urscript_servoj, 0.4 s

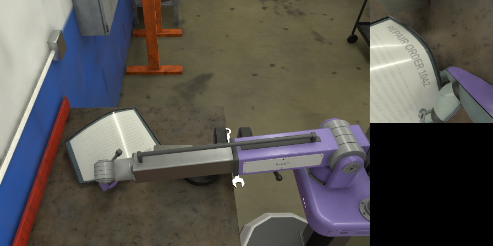R joints -3 85 307 151 76 49, 891 -83 47, 58 -69 -43, -45 16 -88, 61, tips 15 11 122, 18 92 120, 6 82 123, -9 31 78, -18 32 69. Torso joints 696. Camera 564 708 1165, 0 -68 -73, -100 1 -1
servoj([-0.0600, 1.4857, 0.307, 2.6442, 1.3234, 0.8575])
rq_move(87)
set_thumb([0.015, 0.011, 0.122])
set_index([0.018, 0.092, 0.120])
set_middle([0.006, 0.082, 0.123])
set_ring([-0.009, 0.031, 0.078])
set_little([-0.018, 0.032, 0.069])
set_torso([0.696])

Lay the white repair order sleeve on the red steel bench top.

servoj([-0.0369, 1.4955, 0.313, 2.7534, 1.3394, 0.8402])
rq_move(94)
set_thumb([0.015, 0.011, 0.123])
set_index([0.021, 0.087, 0.122])
set_middle([0.006, 0.083, 0.123])
set_little([-0.018, 0.032, 0.071])
